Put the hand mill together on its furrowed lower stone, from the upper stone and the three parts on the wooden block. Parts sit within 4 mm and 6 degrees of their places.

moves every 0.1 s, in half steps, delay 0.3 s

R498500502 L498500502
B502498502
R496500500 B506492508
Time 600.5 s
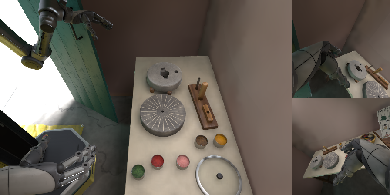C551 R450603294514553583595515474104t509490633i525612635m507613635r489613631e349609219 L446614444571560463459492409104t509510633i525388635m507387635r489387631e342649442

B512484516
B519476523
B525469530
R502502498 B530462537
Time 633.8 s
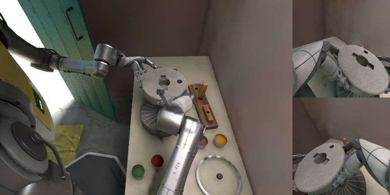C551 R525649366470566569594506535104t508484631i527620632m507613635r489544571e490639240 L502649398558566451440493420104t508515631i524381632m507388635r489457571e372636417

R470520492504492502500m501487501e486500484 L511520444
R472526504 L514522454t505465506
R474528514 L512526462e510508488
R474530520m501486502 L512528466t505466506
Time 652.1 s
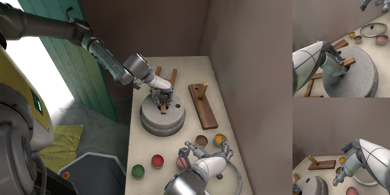C551 R549646313503557582600500496104t509490633i526612635m507613635r489544571e469628204 L516665370502598482400502502011t515469634i517431636m507451568r489454560e420610435

Li500498500m500502505r500501506
Li500499500m500502504
L496488502t499506500i500495499m500501504r500500502
L496468506t499504501i499497500e506476514
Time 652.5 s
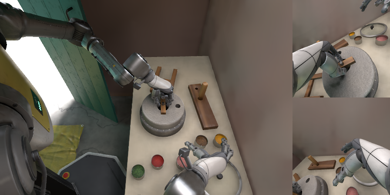C551 R549646313503557582600500496104t509490633i526612635m507613635r489544571e469628204 L516665370502598482400502502015t515471634i516427636m507453573r489457568e420610435

L498450510498498500500t499506500i500496500
L502444516496496498500t499505500i500495500m499499502
L512454522492492496500t499507499i500493500
L520474526486488494500t499508500i500491500
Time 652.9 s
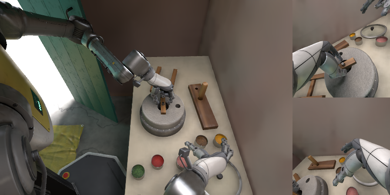C551 R549646313503557582600500496104t509490633i526612635m507613635r489544571e469628204 L516660370502598482400502502020t514476634i516424635m507455578r489457571e420607436

L528490530482482492500i500494500m500499501
L536498536478478492500
L542500538474476490500t500501500
L542502540474474488500e486532482
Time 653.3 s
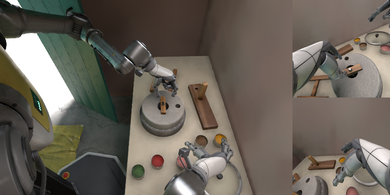C551 R549646313503557582600500496104t509490633i526612635m507613635r489544571e469627204 L520653375506597475400505494033t513483634i516415635m506454580r489457571e419604439

L540502538474474488500
L542502538474474488500
L542504538474474488500
L542504538474474488500
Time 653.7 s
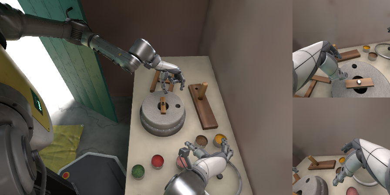C551 R549646313503557582600500496104t509490633i526612635m507613635r489544571e469627204 L530653382518590459403508475036t513485634i516413635m507453580r489457571e416610436

L540502538476474488500
L540502538476472488500
L542502536474472488500
L542504536474474488500
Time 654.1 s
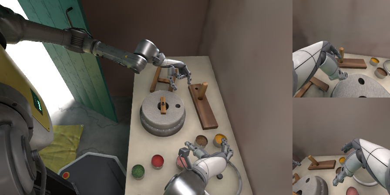C551 R549646313503557582600500496104t509490633i526612635m507613635r489544571e469627204 L539653389531580449409508459036t513485634i516413635m507453580r489457571e415617430

L540504534476474488500
L538502532478476490500e522526454
L530502524482480492500e520518462
L520500518488486492500
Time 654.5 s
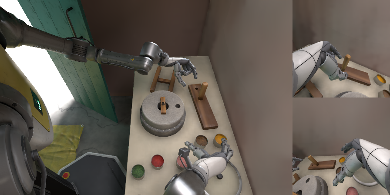C551 R549646313503557582600500496104t509490633i526612635m507613635r489544571e469627204 L550653397549565441421504439036t513485634i516413635m507453580r489457571e416625421

L510500510492490496500
hold
hold
hold
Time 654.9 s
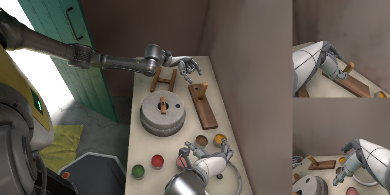C551 R549646313503557582600500496104t509490633i526612635m507613635r489544571e469627204 L557654402559555441429500430036t513485634i516413635m507453580r489457571e420629414

L508506490t500499500i500502500
L518516480502502498500t501496500i500505500
L524520474
L524518478
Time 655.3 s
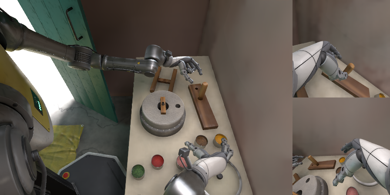C551 R549646313503557582600500496104t509490633i526612635m507613635r489544571e469627204 L557654402560554441430500428036t513485634i516413635m507453580r489457571e420629412

L520516480t500501500i500501500
L516516482t500497500i500505500m500500499r500500499
L514514484t500501500i500501500m501500500r500500501
L512512484m500500501
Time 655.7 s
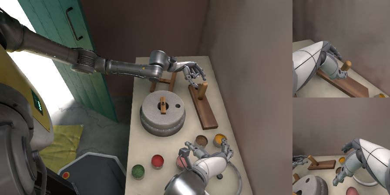C551 R549646313503557582600500496104t509490633i526612635m507613635r489544571e469627204 L563658397560554441429501429030t513482634i516418635m507453580r489457571e425630407

L506506490t500499500i500498500m500500501r500500501
hold
hold
Li500501500
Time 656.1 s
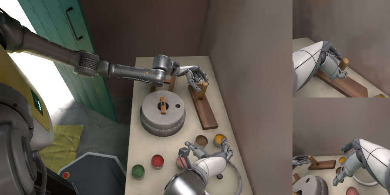C551 R549646313503557582600500496104t509490633i526612635m507613635r489544571e469628204 L566662393560554441429501429030t513482634i516419635m507453580r489457572e429630402

Lt501496500i500504500
Lt501495500
Li500504500
Lt501496500i500504500
Lt501496500i500504500
Li500504500
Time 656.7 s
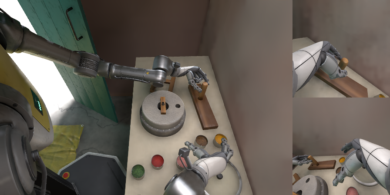C551 R549646313503557582600500496104t509490633i526612635m507613635r489544571e469628204 L566662393560554441429501429024t514478634i517421635m507453581r489457572e430630401

Lt501496500i500504500
Lt501496500i500504500
Lt501496500i500504500
Lt500499500i499502500
